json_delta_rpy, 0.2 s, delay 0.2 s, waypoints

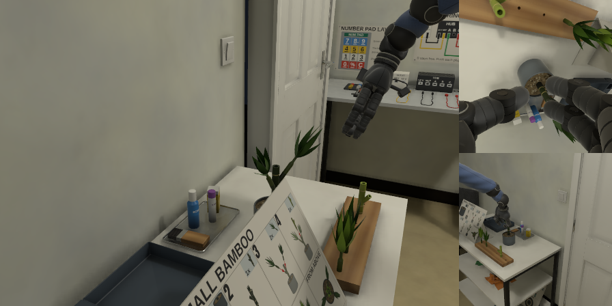R 332 -904 278, 47 22 -86, 27 89 38, 16, tips 0 -18 174, 15 20 176, -15 21 177. Base. Camera 733 18 613, -8 -92 -39, -100 9 -1

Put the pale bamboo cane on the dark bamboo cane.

{"arm": {"position": {"x": -29.9, "y": 2.7, "z": -20.0}, "rotation": {"roll": -3.5, "pitch": 19.8, "yaw": -24.9}, "grip": 0.19, "thumb": {"thumb_x": 0.0, "thumb_y": -7.8, "thumb_z": 2.9}, "index": {"index_x": 0.0, "index_y": 4.1, "index_z": 1.3}, "middle": {"middle_x": 0.0, "middle_y": 3.8, "middle_z": 1.2}}, "base": {"forward": -0.1, "left": 0.1, "turn_left": 0.0}}
